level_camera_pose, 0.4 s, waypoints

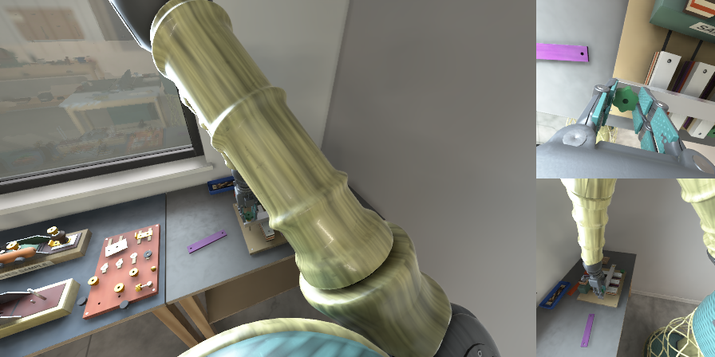R -82 646 553, 0 100 0, 94 0 33, 36. Base. Camera 757, 0 63 77, 100 0 0
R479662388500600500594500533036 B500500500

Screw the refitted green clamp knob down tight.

R479661388500600500600500501050
